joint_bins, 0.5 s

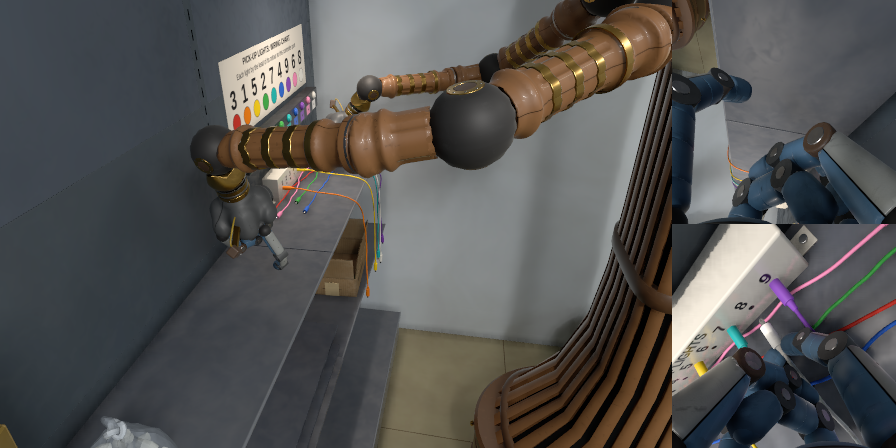R joints 57 55 -87 88 37 -61 -145, 857 -346 1027, 57 1 -82, -82 0 -57, 0, tips 0 27 137, 10 -1 178, 0 -25 93, -10 -1 178. L joints 52 79 -96 66 105 -75 -111, 794 375 1104, 0 -40 -92, 53 78 -34, 0, tips 0 -27 137, 54 0 179, 0 21 89, -55 0 179. Torso joints 553. Base. Camera 399 1190 1641, 24 -84 -48, -97 -24 -5

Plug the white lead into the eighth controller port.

125 126 130 123 122 134 131 0 128 128 128 128 128 128 128 128 128 128 128 128 128 128 128 128 128 128 128 0 128 128 127 128 128 128 128 128 127 128 128 128 128 128 128 128
